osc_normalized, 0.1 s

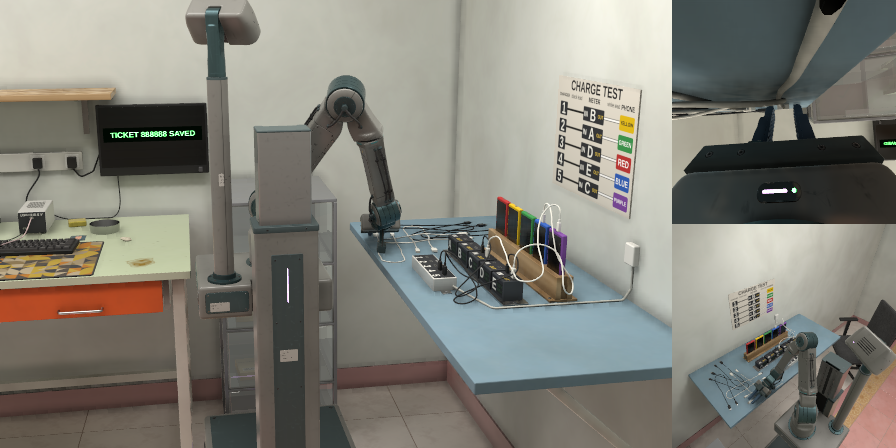R 179 -320 17, 86 -9 -49, 11 99 0, 27. Base. Camera -2159 248 670, 95 -18 -25, -19 -98 0

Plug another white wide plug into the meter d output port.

[0.000, 0.003, -0.010, 0.000, 0.000, 0.000, 0.52, 0.000, 0.000, 0.000]
